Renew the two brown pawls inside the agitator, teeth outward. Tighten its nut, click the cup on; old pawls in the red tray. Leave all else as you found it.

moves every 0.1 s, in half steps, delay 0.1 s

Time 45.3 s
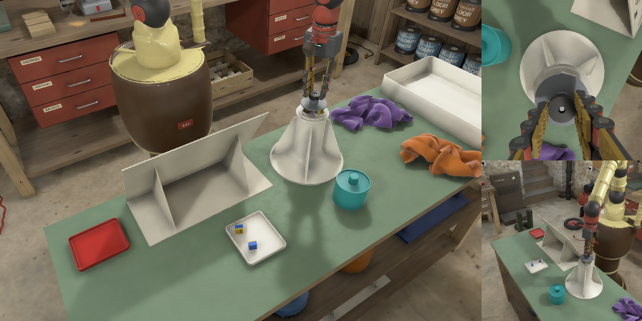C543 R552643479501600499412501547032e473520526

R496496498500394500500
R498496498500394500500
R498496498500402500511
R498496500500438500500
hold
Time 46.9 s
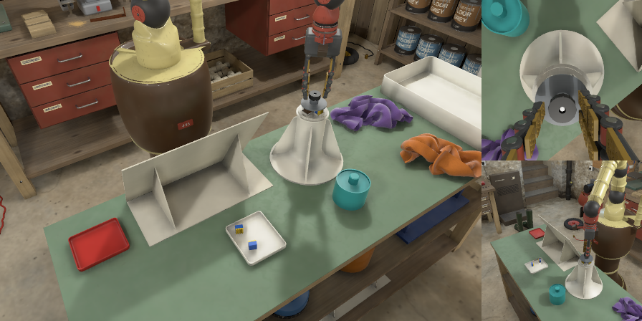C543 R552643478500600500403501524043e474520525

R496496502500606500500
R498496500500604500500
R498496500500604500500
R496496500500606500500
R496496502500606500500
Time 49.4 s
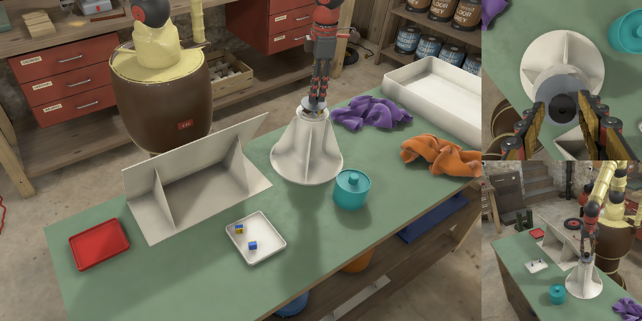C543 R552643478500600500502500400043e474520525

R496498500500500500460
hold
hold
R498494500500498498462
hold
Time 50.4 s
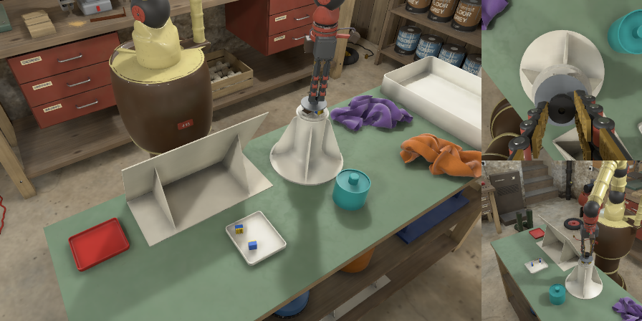C543 R552643478500600500503500400032e474520525

R498494502500416500500
R498494500500398500500
R498494500500396500500
R496494500500396500500
R496494500500394500500
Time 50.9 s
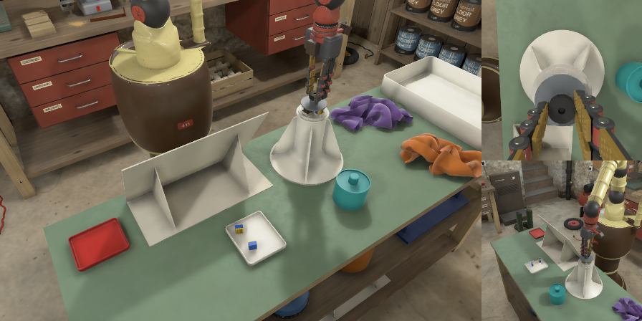C543 R552643478500600499568500426032e474520525

R496494500500394500500
R496494500500394500500
R498494500500394500500
R498494500502396500500
R498494500502396500500
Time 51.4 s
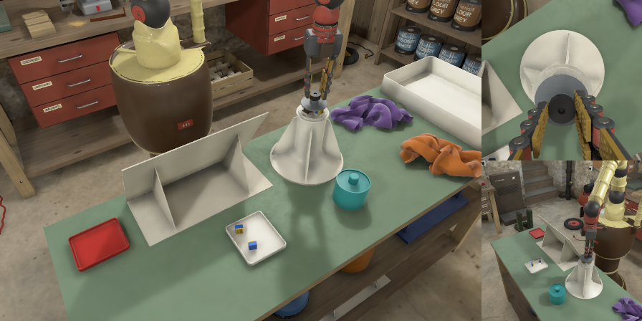C543 R552643478500600499599500517032e474520526

R498494500500394500500
R498494500500394500500
R496494502500394500500
R496494502500396500500
R498494502500396500500
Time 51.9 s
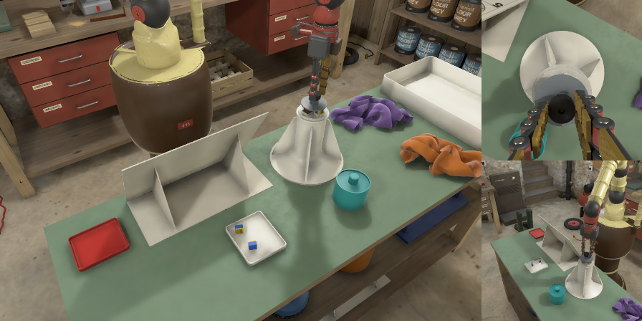C543 R552643478500600499530501595032e474520526

R498494502500394500500
R498494502500394500500
R498494500502394500500
R496494500502394500500
R496494502500396500500
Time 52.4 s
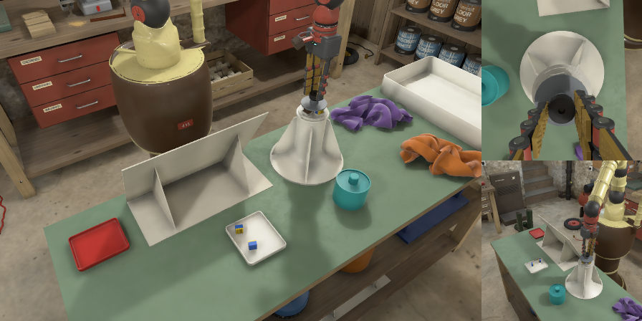C543 R552643478500600499445501583032e474520526

R496494502500396500500
R496494502500394500500
R496494500500394500500
R496494500500394500500
R498496500500402500500
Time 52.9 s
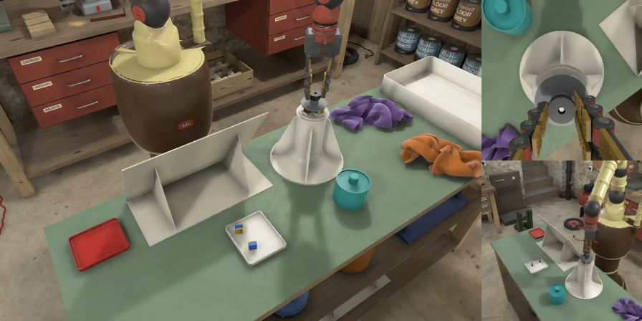C543 R552643478501600499400501499032e473520526

R498496502500440500500
R496492502
R496488500500496500500
R496488500
hold
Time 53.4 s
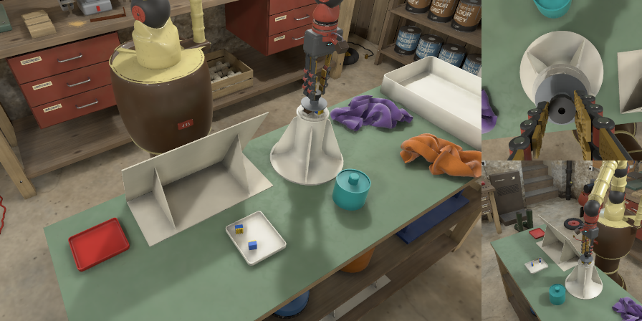C543 R552641478500600499411500454032e473520526

hold
hold
R498486502
R498474502
R498464508500502500500
R501462520
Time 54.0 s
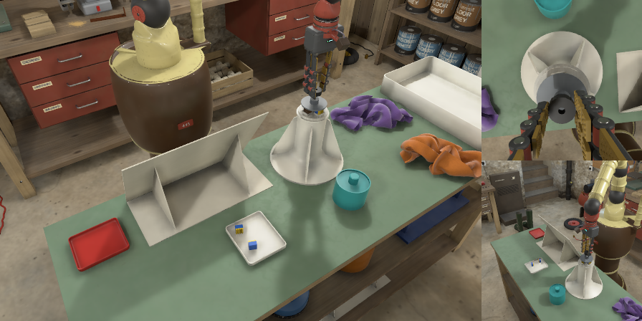C543 R553639478500600499411500454032e472519526

R510478542500504500500
R519502565500506500500
R524530581500508500500
R526550587502508500500
R524562585502510500500
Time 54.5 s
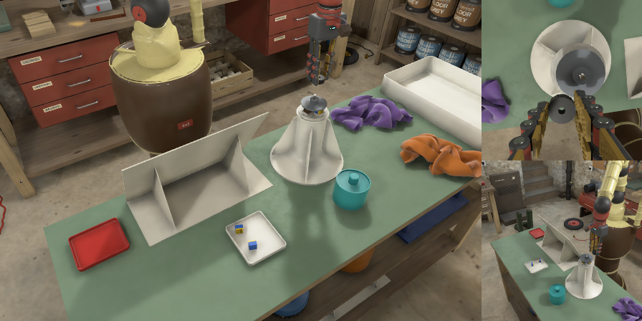C543 R557637492500600499409500458032e473518532

R524568581500512498500
R520574577500512498500
R517580571502512498500
R519584565502514498500
R517590559502514498500
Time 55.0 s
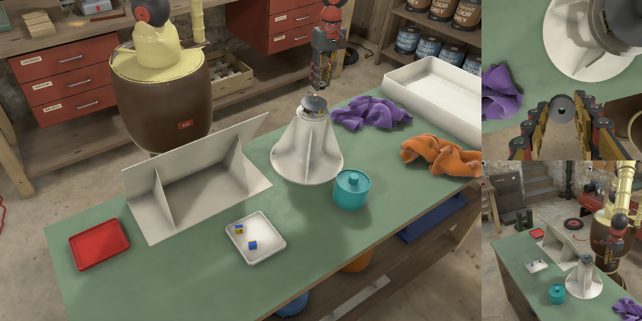C543 R564658513500600499405499468032e483524538

R514594553500512498500
R512598545500512498500
R510598536500510498500
R505598528500508498500
R503586518500508496500
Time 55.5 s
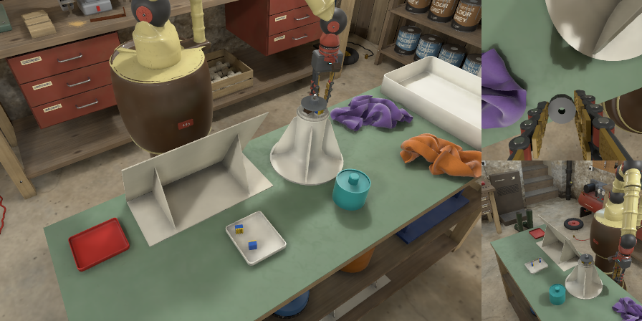C543 R569684527499600499402499479032e498538542

R500572508
R498554502
R498538498
R498524498
R496514500500502500516
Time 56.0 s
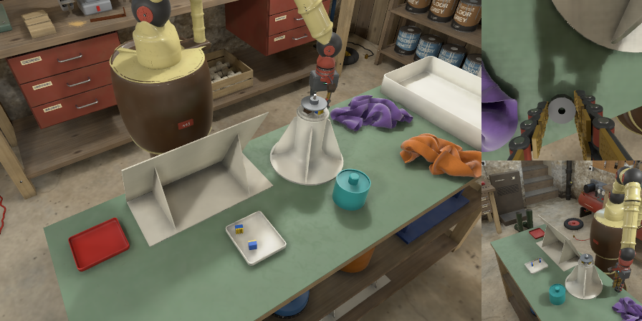C543 R570703530500600499402500482032e506550542

R496504500
R498500500
hold
hold
Re514498495
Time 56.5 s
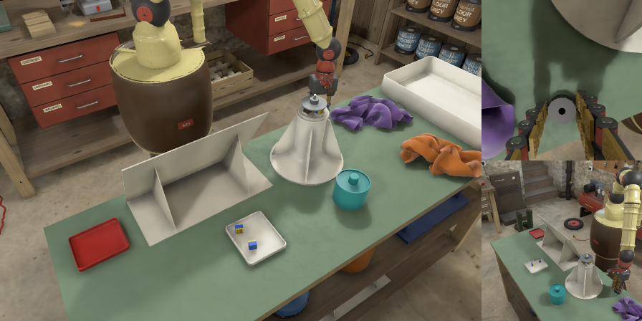C543 R570706530500600499401500483040e507552541

hold
hold
hold
R496478502
R496460500
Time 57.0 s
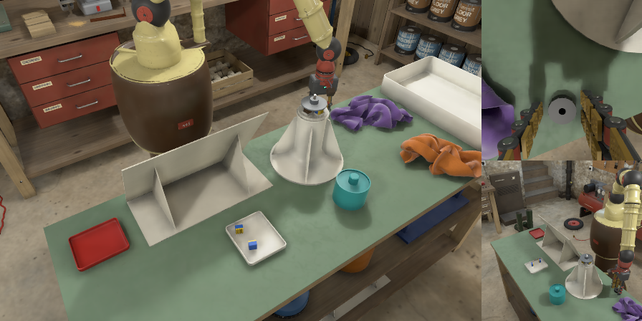C543 R570706529500600499401500483048e508551541

R498432498500508498500
R494414494500518500500
R493398486500528500500
R491396478500536500500
R489396468500540502500
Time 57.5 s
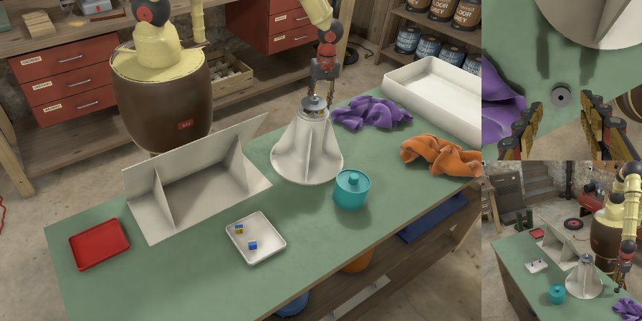C543 R569688528501600499400501495048e499539542

R484398461502544502500
R484400453500548500500
R482404449500550502500
R477408443500550502500
R477414437500550502500
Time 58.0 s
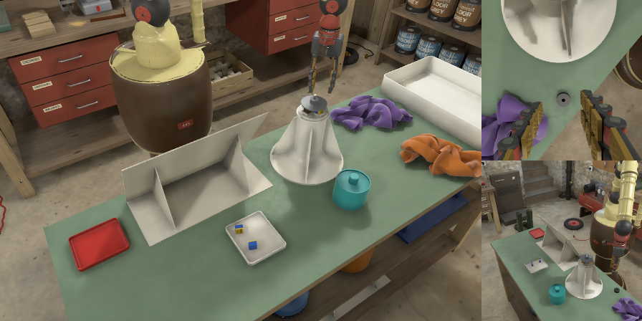C543 R565661517501600499407501537048e485525539

R475418429500550502500
R473424425500548502500
R470432421500544500500
R470440419498540500500
R472454423498532502500
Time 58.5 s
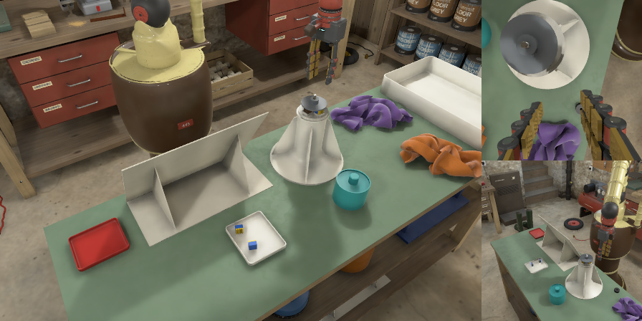C543 R559640497501600500432501574048e474518534

R477468433498524502500
R482488447500516500500
R484498459500510500500
R487504475498506500500
R491504486498504500500
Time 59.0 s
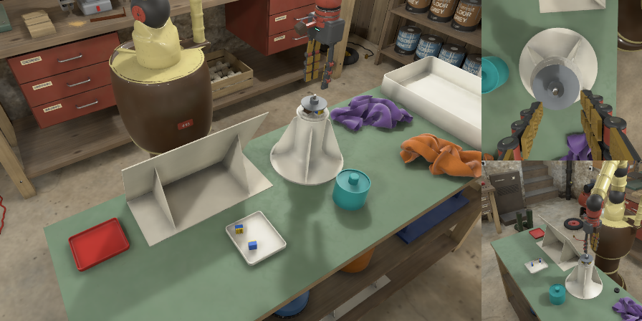C543 R553634480501600500449500586048e471517528

R494502496
hold
hold
R498496500
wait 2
R498508500
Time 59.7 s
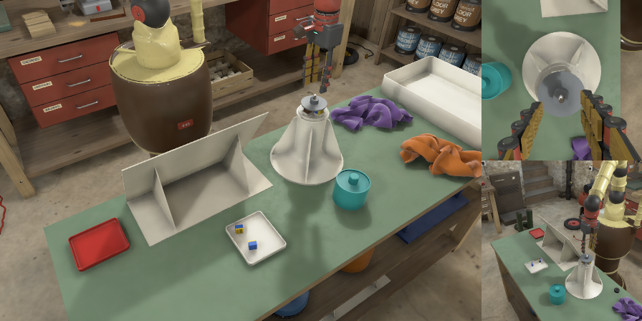C543 R552635478500600499451501587048e471517527

R498522500
R498534500
R498536502
R496532502
R496524500
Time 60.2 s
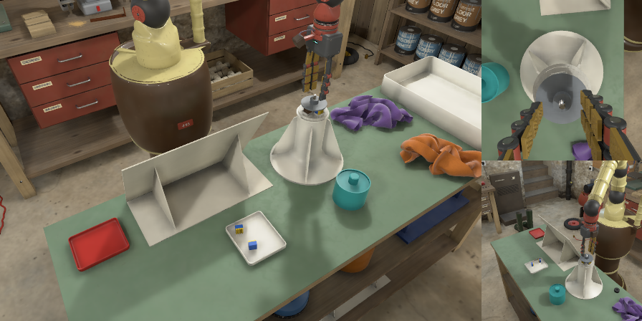C543 R553643478500600500451500587048e474520525

R496514500
R496508500
R496502502
hold
R498496500
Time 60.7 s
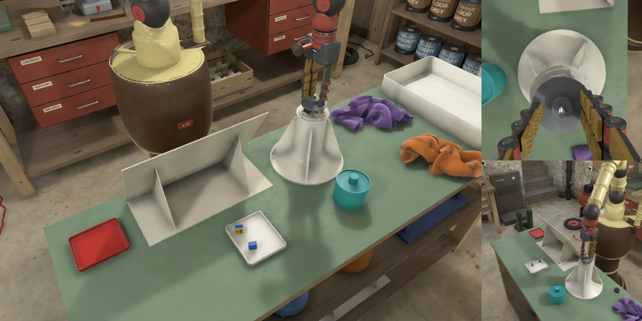C543 R552647478500600499451501587048e475521524

R498496500500502500460
R498496500500502500460
R498496502500500500460
R496496502
hold
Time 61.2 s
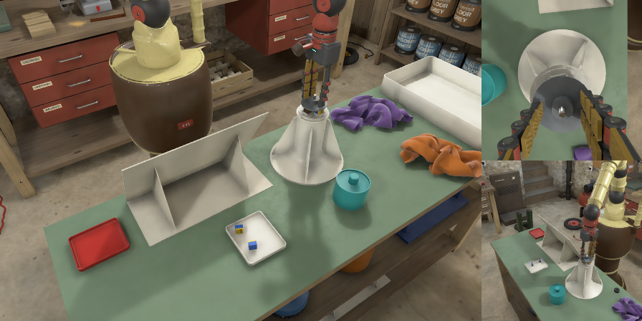C543 R553647478500600500451501587048e475521524

R496496500500500500460
R498496500500500500463
hold
hold
hold
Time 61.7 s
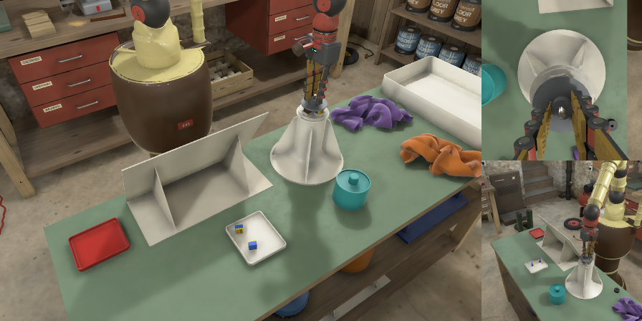C543 R553647478500600500451500587025e475522524

hold
hold
hold
hold
R496488500
R496476500
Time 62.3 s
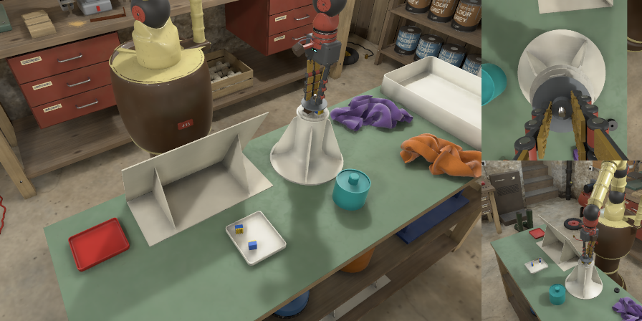C543 R553647478500600499451500587024e475522524

R496458500
R496444500
R496440496
R497446486500502500500
R494468462
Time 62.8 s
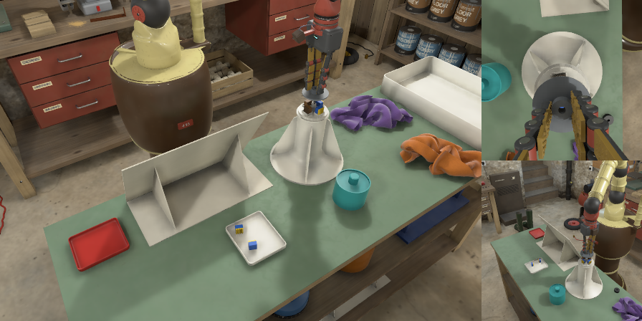C543 R552637478500600499451501587024e472518526

R489492438500504500500
R488518418500506500500
R486536411500508500500
R486550411498510500500
R486556417498510498500
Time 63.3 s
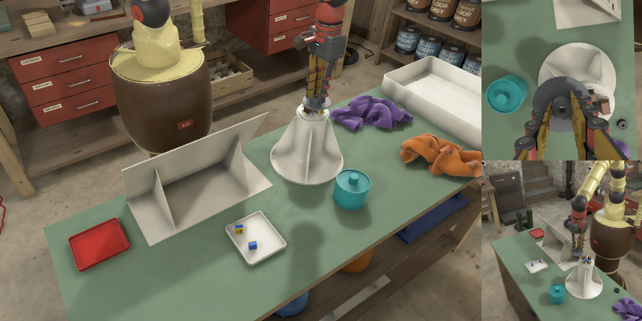C543 R550639458500600500456499590024e475524514

R486564423498510498500
R487568425498512498500
R487574429498512500500
R489578432496512500500
R489582436496512500500
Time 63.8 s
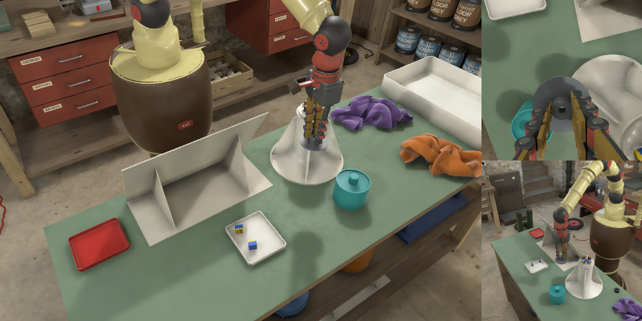C543 R547656439500600501465499594024e480535502

R489584442498510498500
R492590450498510498500
R492594458498510498500
R495594468498508498500
R495590478498508498500
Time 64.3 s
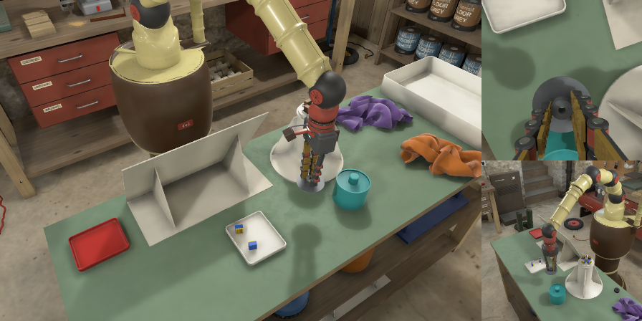C543 R545680423499600500475500597024e485553489

R495578488
R496564496498504498500
R496546500
R498534502
R498520500
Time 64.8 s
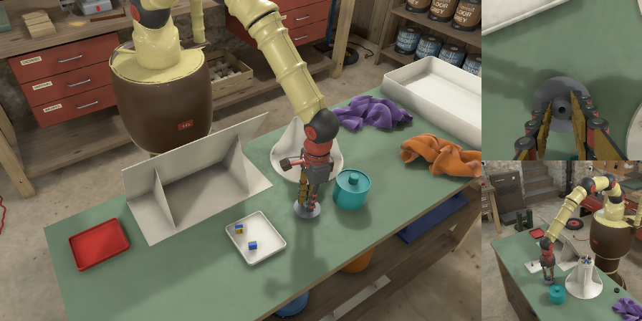C543 R545701420500600500479500598024e488566483

R498514500498500500524
hold
hold
hold
hold
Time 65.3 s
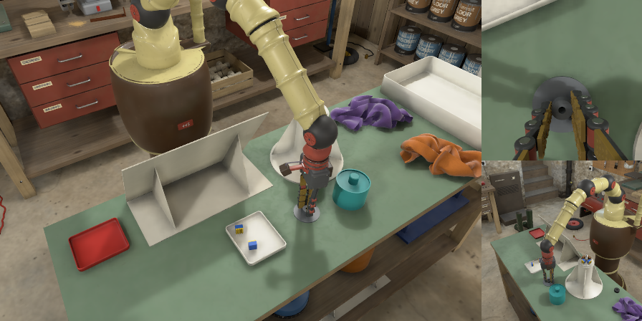C543 R545704420500600499479501598025e489569482

hold
hold
hold
hold
hold
R498480502500500500508
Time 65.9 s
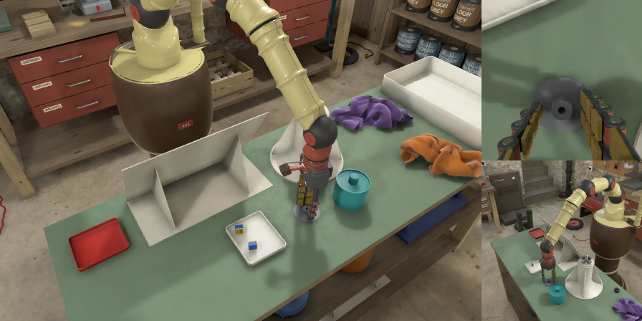C543 R545705420500600499479501598048e489569482

R498460502
R498432504
R496412510
R499398518
R501394528
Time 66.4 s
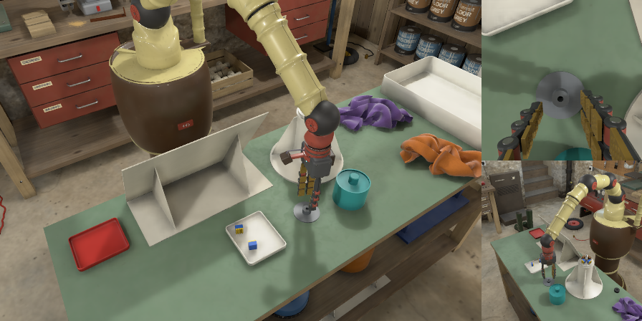C543 R545692421500600499479501598048e487560485

R502396540
R504400548
R505404558
R505408564
R505414572
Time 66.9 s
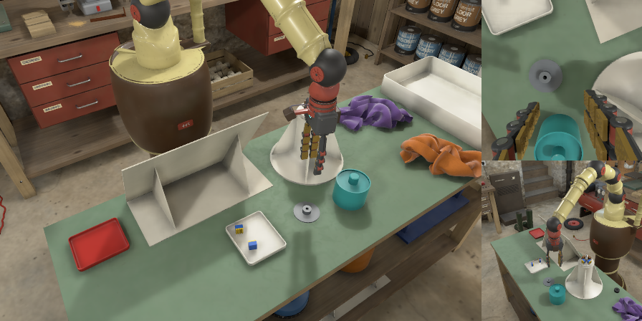C543 R546665432500600498479502598056e481541497

R507420576
R508426582
R508432586
R508440592
R508448594
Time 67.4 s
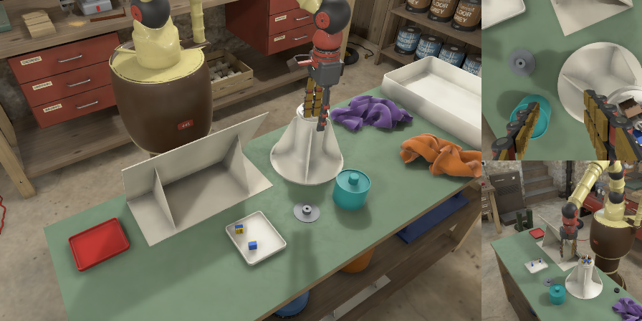C543 R549645452500600498479502598056e476526513

R506458586
R505470574
R505484560
R504492546
R501498532
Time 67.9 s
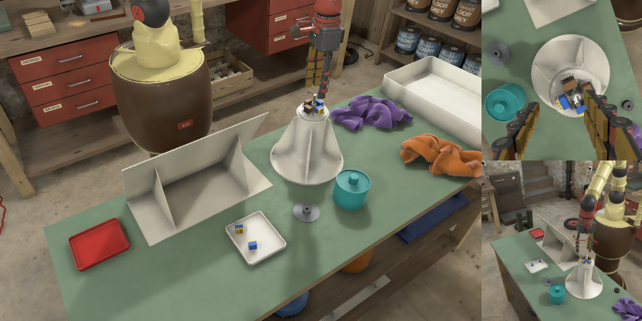C543 R552635474500600498479502598056e472518525

R499498518
R496498510
R496498504
hold
hold
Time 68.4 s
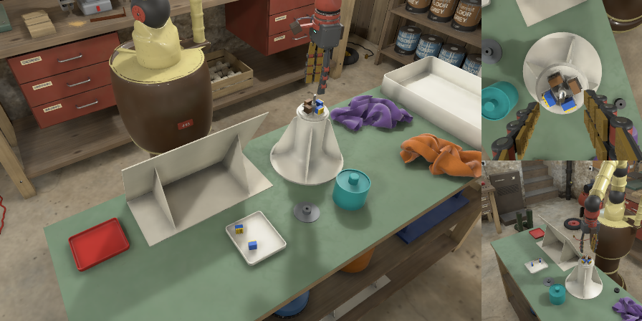C543 R552636478500600499479501598056e471518527

R486502493502486500479
R471508481502472500500
R463516476500460498500
R465522476500452498500
R475534487500456500500
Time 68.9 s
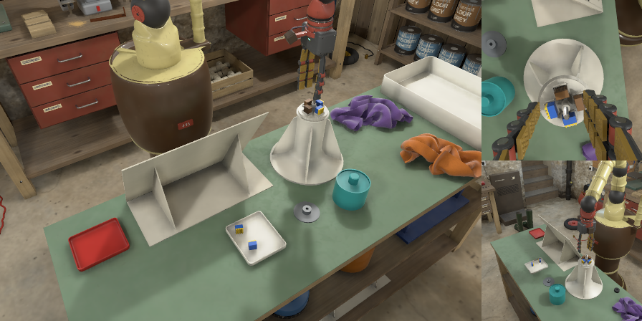C543 R547639474501600500457500590053e470518525

R490546496498468500500
R498544502498484500500
R498534502
R496522500
R494512500500500500465
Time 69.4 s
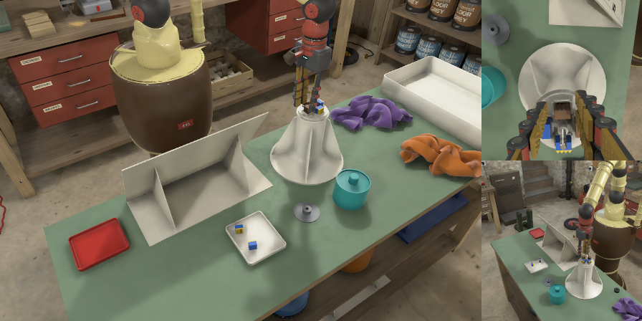C543 R545650473500600499440501580035e472521522

R496504500
hold
hold
hold
hold
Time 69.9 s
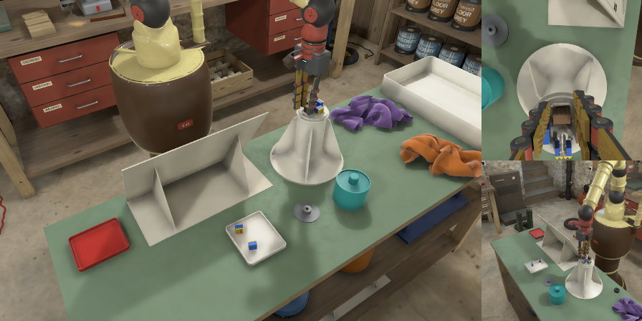C543 R545652473500600499440500580026e473522522

hold
hold
hold
hold
hold
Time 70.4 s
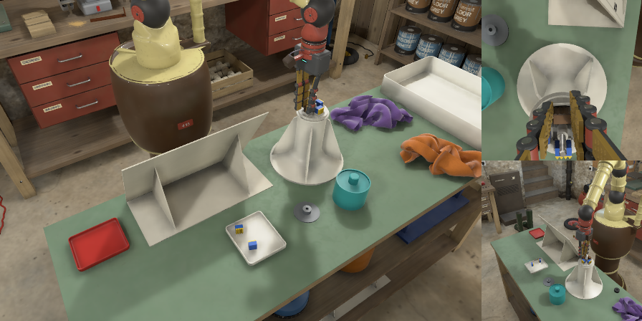C543 R545652473500600499440500580021e473522522

hold
R498480500
R498460500
R496438502
R494428504
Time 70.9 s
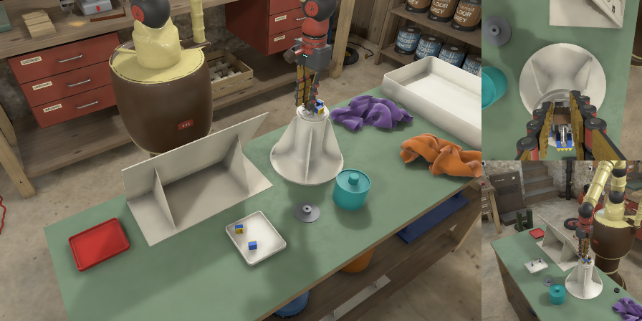C543 R545646473500600499440501580021e471520523

R494434504
R492446506
R471460519
R447464530
R421458530
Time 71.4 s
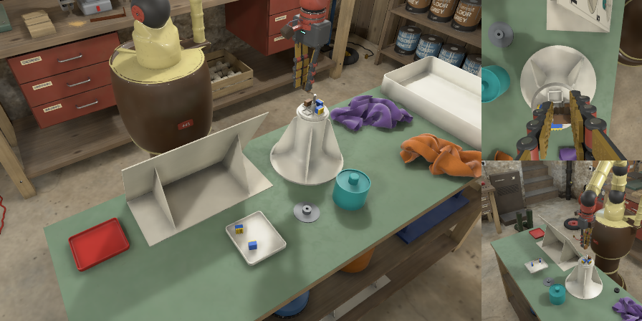C543 R541632476500600499440501580021e464514528

R403454522
R396456513
R398458505
R398460499
R396464493
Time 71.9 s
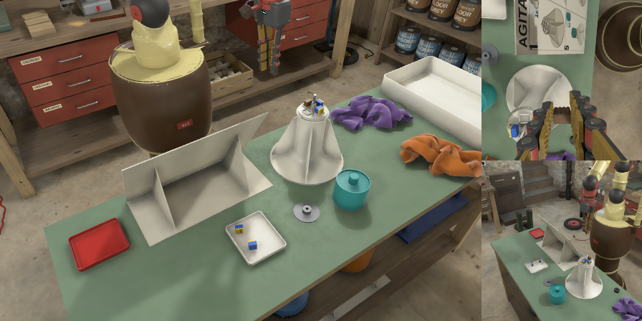C543 R513620480501600499440501580021e440504541

R393466489
R393468485
R393470481
R393474479
R395478475
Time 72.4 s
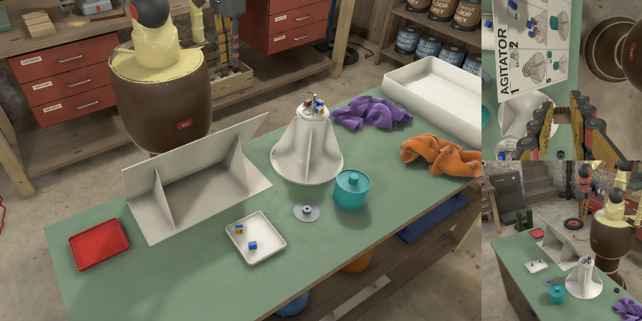C543 R485612476501600500440501580021e424501552

R395482471
R394486467
R394490463
R394494459
R396498455
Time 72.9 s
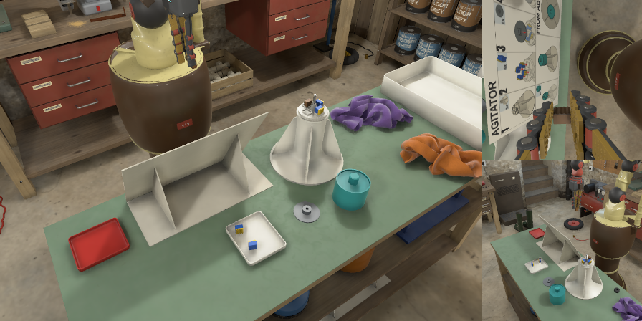C543 R460610468501600500440501580021e421501557

R400506451
R402514448
R405520444
R409526440
R415534438
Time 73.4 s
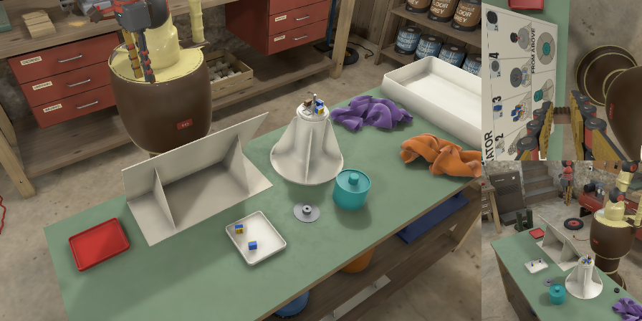C543 R434613455501600500440501580021e422501551

R419542436
R427548433
R435554431
R443562431
R449566430
